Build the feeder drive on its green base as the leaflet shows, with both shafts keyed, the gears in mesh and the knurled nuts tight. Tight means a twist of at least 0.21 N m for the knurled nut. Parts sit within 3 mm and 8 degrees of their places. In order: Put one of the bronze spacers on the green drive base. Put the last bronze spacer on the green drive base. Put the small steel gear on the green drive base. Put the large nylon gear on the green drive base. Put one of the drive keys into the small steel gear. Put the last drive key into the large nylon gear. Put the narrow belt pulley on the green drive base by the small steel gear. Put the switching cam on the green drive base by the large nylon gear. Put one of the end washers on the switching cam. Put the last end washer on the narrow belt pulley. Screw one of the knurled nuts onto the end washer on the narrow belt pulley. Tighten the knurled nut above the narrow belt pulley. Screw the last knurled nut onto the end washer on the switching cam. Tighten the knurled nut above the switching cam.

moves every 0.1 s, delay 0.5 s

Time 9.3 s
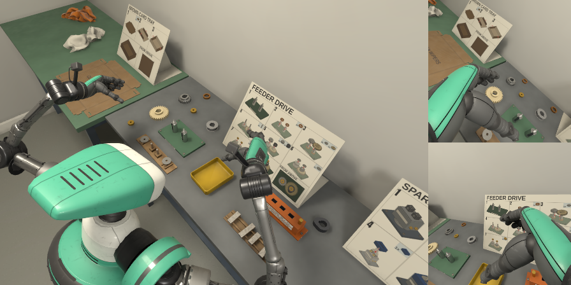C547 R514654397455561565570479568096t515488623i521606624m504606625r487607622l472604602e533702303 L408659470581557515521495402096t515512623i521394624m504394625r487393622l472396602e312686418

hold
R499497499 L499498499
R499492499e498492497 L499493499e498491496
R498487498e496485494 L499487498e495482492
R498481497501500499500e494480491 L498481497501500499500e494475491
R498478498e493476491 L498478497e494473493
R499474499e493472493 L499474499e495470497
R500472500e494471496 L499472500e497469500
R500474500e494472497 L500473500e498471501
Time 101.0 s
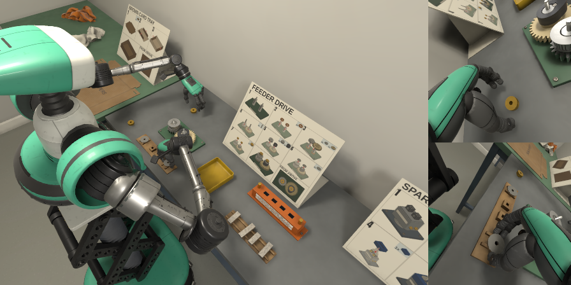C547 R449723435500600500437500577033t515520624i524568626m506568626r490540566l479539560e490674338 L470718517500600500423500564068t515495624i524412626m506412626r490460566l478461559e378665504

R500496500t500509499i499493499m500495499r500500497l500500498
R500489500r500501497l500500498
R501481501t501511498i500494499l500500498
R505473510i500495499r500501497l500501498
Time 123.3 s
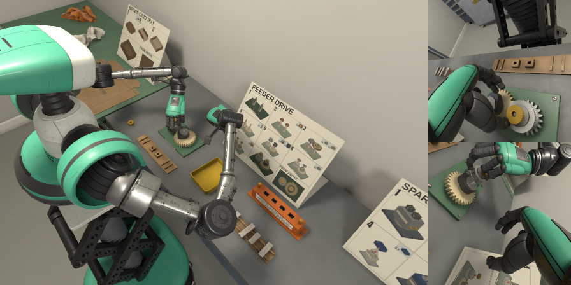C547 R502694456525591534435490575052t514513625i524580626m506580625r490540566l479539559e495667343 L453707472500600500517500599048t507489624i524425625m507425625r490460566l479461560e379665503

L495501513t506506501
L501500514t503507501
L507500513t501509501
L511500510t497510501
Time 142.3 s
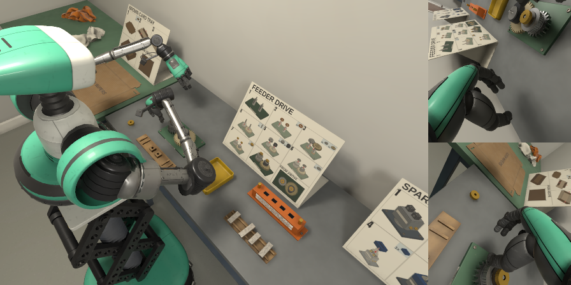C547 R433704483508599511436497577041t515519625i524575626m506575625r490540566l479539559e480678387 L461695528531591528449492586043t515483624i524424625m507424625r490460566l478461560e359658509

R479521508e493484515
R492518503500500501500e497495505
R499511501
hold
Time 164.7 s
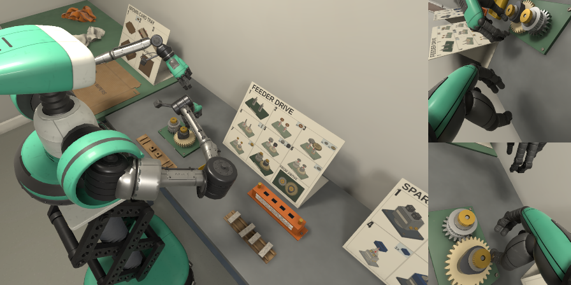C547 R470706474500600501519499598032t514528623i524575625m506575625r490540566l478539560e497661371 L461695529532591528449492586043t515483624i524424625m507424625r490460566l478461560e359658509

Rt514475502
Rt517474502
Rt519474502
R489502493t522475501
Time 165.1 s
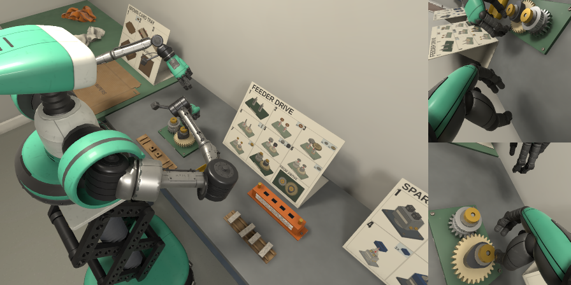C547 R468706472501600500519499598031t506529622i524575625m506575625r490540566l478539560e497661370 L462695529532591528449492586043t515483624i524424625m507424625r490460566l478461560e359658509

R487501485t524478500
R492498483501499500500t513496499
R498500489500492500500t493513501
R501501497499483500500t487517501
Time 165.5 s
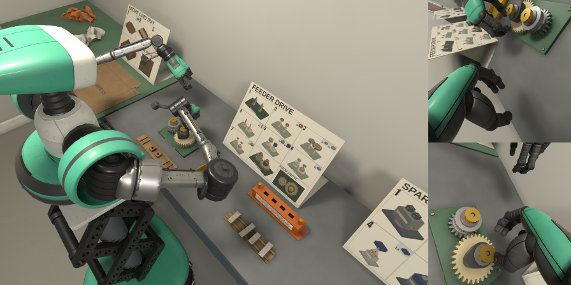C547 R468706472501600500519499598037t506523623i524575625m506575625r490540566l478539560e497661370 L462695529532591528449492586043t515483624i524424625m507424625r490460566l478461560e359658509

R501501500499471500500t489514500
R500500500500461500500e506484498
R500500500500456500500
R501499500500454500500
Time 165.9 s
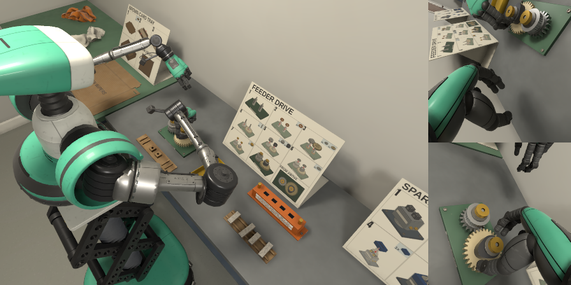C547 R464706467500600501516499599059t528501624i524575625m506576625r490540566l478539560e498662367 L460694528532591528449492586043t515483624i524424625m507424625r490460566l478461560e359658509

R500500500500455501500
R500499501500458501500
R500500501500467501500
R500499500500478500500
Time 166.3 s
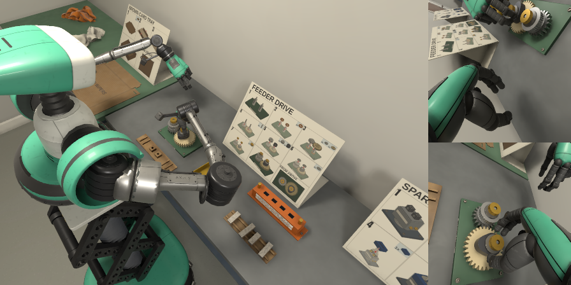C547 R465707467501600500470500595043t515517624i524575625m506576625r490540566l478539560e500657365 L461695528532591528449492586043t515483624i524424625m507424625r490460566l478461560e359658509

R500500499499488500500e498497510
hold
hold
R500499500
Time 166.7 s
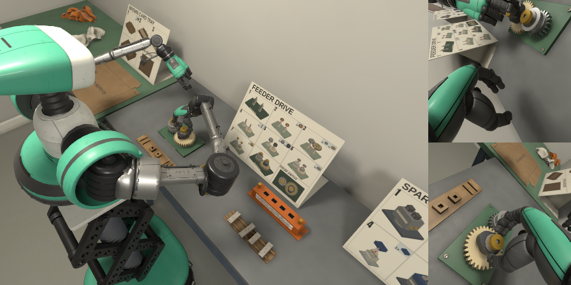C547 R465707467500600501420500559043t515518624i524575625m506576625r490540566l478539560e499656372 L461695528532591528449492586043t515483624i524424625m507424625r490460566l478461560e359658509

Rt500502500i500498500m500497500
R498499501t500507500i500492500m500492500
R497500501t500511500i500489500m500488500
R498500500500500499500t500511500i500489500m500489500
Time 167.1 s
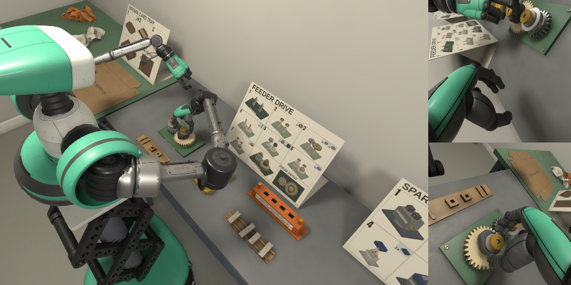C547 R465707467500600500412500547043t515518624i524575625m506576625r490540566l478539560e498656376 L461695528532591528449492586043t515483624i524424625m507424625r490460566l478461560e359658509

Rt500506500i500495500m500495500
Rt500501500i499500500m500499500
Rt502514496i498494498m500493497r500501499l500500499
Rt503527491i498487496m500487494r500500497l501500497
Rt504536485i498483494m499483492
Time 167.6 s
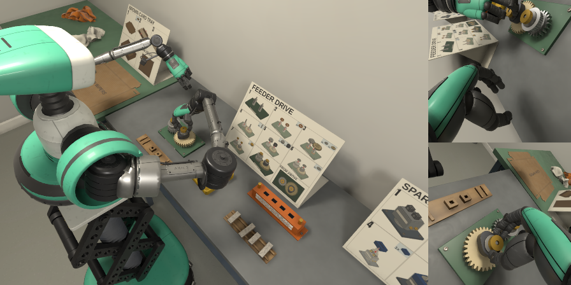C547 R464707467500600500412500547026t515525625i524566625m506566625r490540566l478539560e497656377 L461695528532591528449492586043t515483624i524424625m507424625r490460566l478461560e359658509

Rt504534486r500500497l501501497
R499499500500503500500t505535486i497482494m499482492r500500497
R499499500501514500500r500500497l500500498
R499499501501525500500r500500497l500500498
R499499500500531500500
R499499500500533501500t508532488i497485495m500486494r500501497l500501498
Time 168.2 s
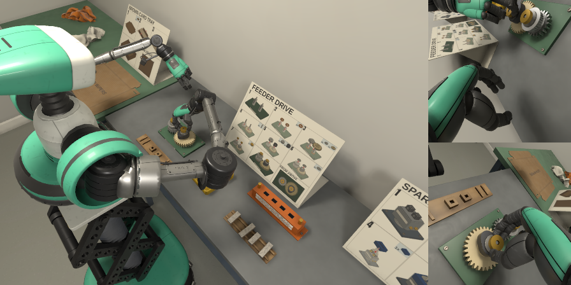C547 R464707467500600500412501547021t514527624i524564625m506563625r490540563l479539557e497656377 L461695528532591528449492586043t515483624i524424625m507424625r490460566l478461560e359658509

R499499501501533500500t511529489i497487495m500487494l500501498
R500499501501533500500t513526491i497489496m500487494r499501498e504494488
R500499501501533500500t514525492i497490497m500488495r499501499l500501499
R500499501501531500500t515524493i497491497m500489495l500501499
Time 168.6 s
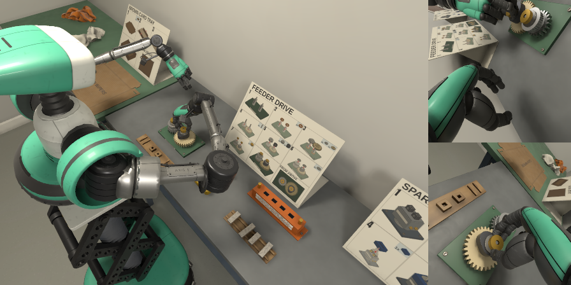C547 R464707467501600500422501563020t511527624i525563625m505562625r491540560l479540554e499656373 L461695528532591528449492586043t515483624i524424625m507424625r490460566l478461560e359658509

R500498501500520500500t514524493r500502499
R500499501500508500500t513523493i498492497
Rt513523493
Rt513525492m499487495
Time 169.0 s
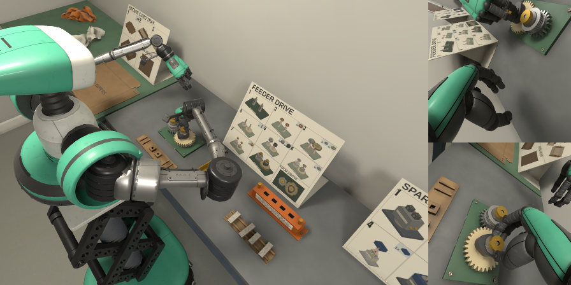C547 R464707467500600500459500591020t507527624i525561625m506562625r490541557l479541552e501654366 L461695528532591528449492586043t515483624i524424625m507424625r490460566l478461560e359658509

R500499501500502500500t513528490i497490496m499486493
R500499501500511500500t513529489i497489496m499485493
R500499501500521500500t513530489
R501498501500526500500t514532488i497487496m499484493
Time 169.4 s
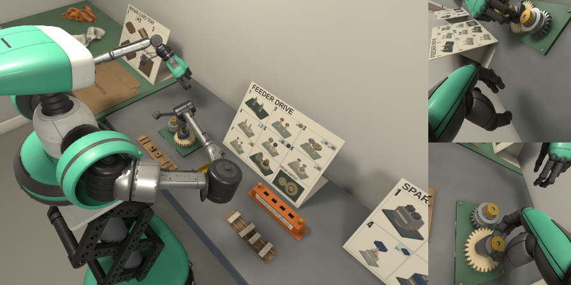C547 R464707467500600500487500599021t510526624i524561625m506563626r490543556l478542551e500655365 L461695528532591528449492586043t515483624i524424625m507424625r490460566l478461560e359658509

R501498501500525500500t514533487i497487495e496505510
R500498501500517500500t514532488
Rt514531488
R501498501i498488496
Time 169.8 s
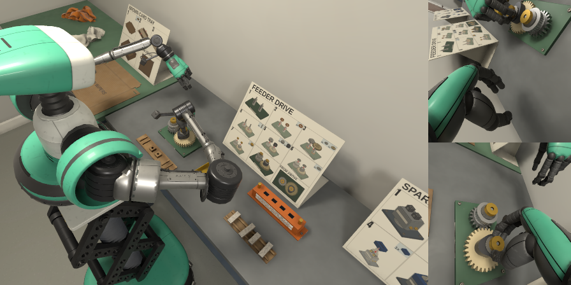C547 R464707467500600500493500600021t511527624i524561625m506563625r490543556l478542551e500656365 L461694528532591528449492586043t515483624i524424625m507424625r490460566l478461560e359658509

Rt515530489i498489496m500485493
Rt512523493i498492497m500489495
Rt504508499i499497499m500496499
Rt499500500i499500500m499500500
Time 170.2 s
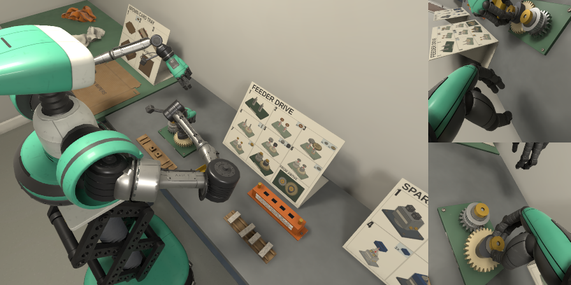C547 R464707467500600500524500597021t511527624i523561625m505563626r490543556l478542551e499658368 L461694528532591528449492586043t515483624i524424625m507424625r490460566l478461560e359657509

Rt500499500i500501500m500501500
Rt501499500i500502500m500502500
R500499500t501499500i500502500m500503500
R499498500t502497499i500506500m500506500r500499501l500499501
R500491499t503492499i500511500m500510499r500499502l500500503
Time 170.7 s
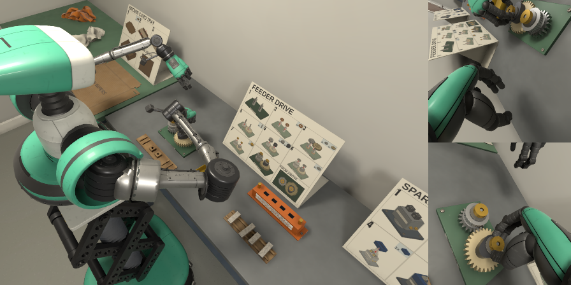C547 R464707467500600500525500597023t511525625i524562625m506564626r490543556l478542551e499658368 L461695528532591528449492586043t515483624i524424625m507424625r490460566l478461560e359658509

R502483498500498499500t504494499i500510500r500498506l500499504
R512478495503491497500t502498500m501505500r500499504l501497504
R524477492506483495500r500497504l501498504
R536483487508475492500r500498503l501499504
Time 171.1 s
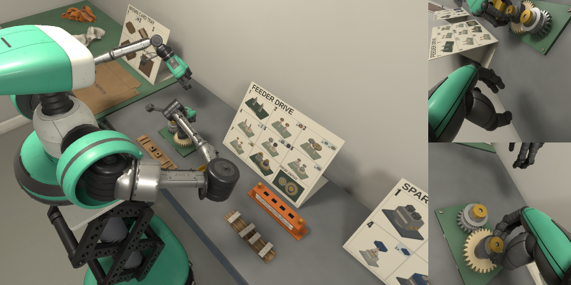C547 R465706467500600500526500597028t511522625i524564625m505566626r490543556l478542551e499658368 L461695528532591528449492586043t515483624i524424625m507424625r490460566l478461560e359658509

R544491484509469489500r500500502l500500502
R545495483508468487500r500500502l500500502
R543496484507470487500r500500502e501481467
R540496486507473487500r500500502e500483476
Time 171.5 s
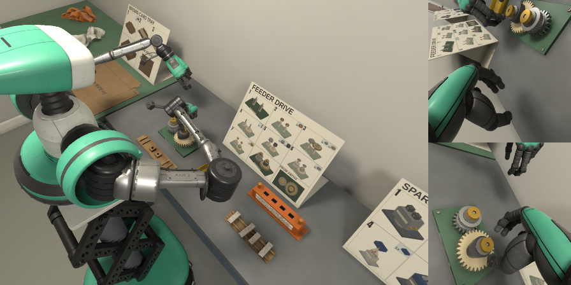C547 R468699466503600503517496598044t514517624i524575625m506576625r490541561l478539556e500655366 L461695528532591528449492586043t515483624i524424625m507424625r490460566l478461560e359658509

R538496488506475486500r500501501e498493482
R532497490504479488500e498499489
R522498492502485491500
R512499496501492495500
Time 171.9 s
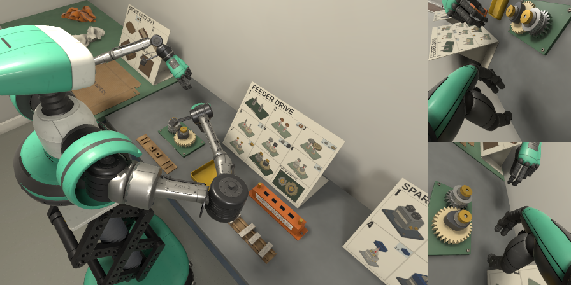C547 R486694460515597519472486595044t514517624i524575625m506576626r490539564l478539559e502648348 L461695528532591528449492586043t515483624i524424625m507424625r490460566l478461560e359658509

hold
R500500500500499499500
hold
hold
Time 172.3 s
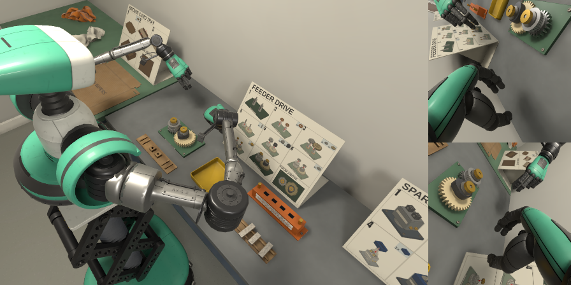C547 R501693456523592533440487579044t514517624i524575625m506576626r490540566l479539560e502644340 L461694528532591528449492586043t515483624i524424625m507424625r490460566l478461560e359657509

hold
hold
hold
hold
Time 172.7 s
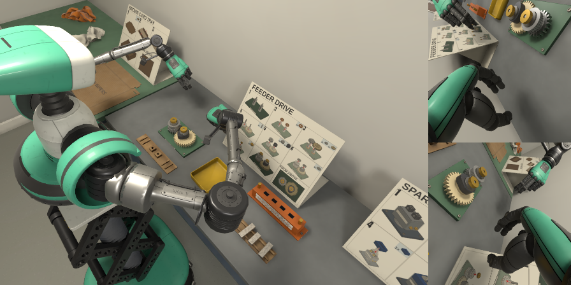C547 R503692455525590535436489576044t514517624i524575625m506576626r490540566l479539560e502644339 L461695528532591528449492586043t515483624i524424625m507424625r490460566l478461560e359658509

hold
hold
hold
hold
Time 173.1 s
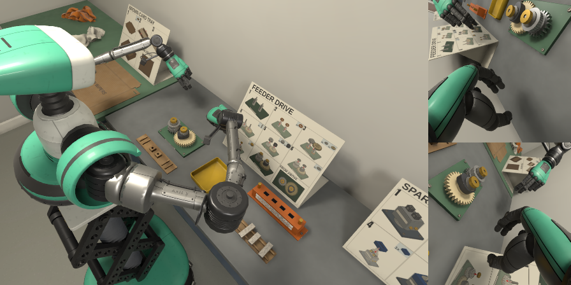C547 R503693455525590534436489576044t514517624i524575625m506576626r490540566l479539560e502644339 L461695528532591528449492586043t515483624i524424625m507424625r490460566l478461560e359658509

hold
hold
hold
hold
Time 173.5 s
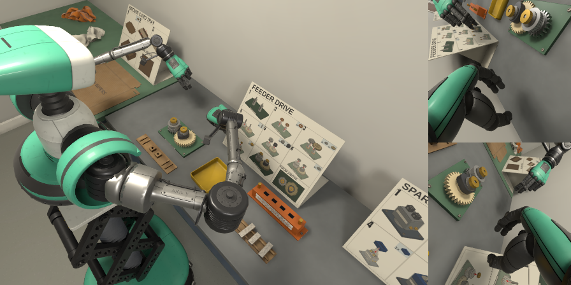C547 R503693455525590534436489576044t514517624i524575625m506576626r490540566l479539560e502644339 L461695528532591528449492586043t515483624i524424625m507424625r490460566l478461560e359658509

done
